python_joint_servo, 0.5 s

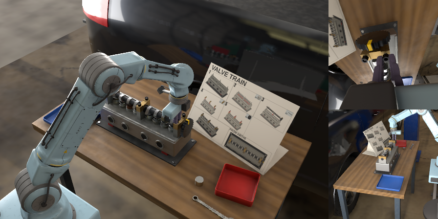R joints 24 33 10 89 -25 69 57, 581 -165 196, 0 0 -100, -100 -3 0, 12. Torso joints 493. Base. Camera -224 -666 1030, 63 44 -64, 57 -82 0
arm.servo_j([0.421, 0.574, 0.173, 1.555, -0.439, 1.200, 0.991])
arm.gripper.move(0.012)
torso.move(0.493)
base.move(0.000, 0.000, 0.000)

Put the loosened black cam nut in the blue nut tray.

arm.servo_j([0.586, 0.587, 0.430, 1.578, -0.610, 1.210, 0.008])
arm.gripper.move(0.000)
